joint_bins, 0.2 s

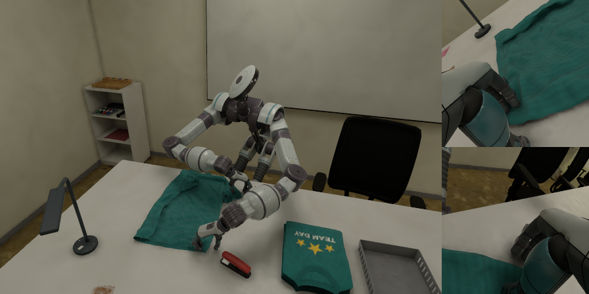R joints 105 14 -81 105 101 -76 -54, 487 199 21, 0 -1 -100, -77 64 0, 51, tips 21 22 153, 30 94 155, 6 94 155. L joints 105 41 -64 62 97 -67 -48, 932 303 22, 1 1 -100, -51 86 0, 52, tips 21 -22 153, 30 -94 155, 6 -94 155. Torso joints 291. Base. Camera 1619 847 1051, -72 -50 -49, -58 82 1

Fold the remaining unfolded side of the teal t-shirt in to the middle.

128 128 128 128 128 128 128 104 128 129 128 128 127 128 128 127 128 128 128 128 128 128 128 128 103 128 127 128 128 130 128 128 131 128 128 128 128 128
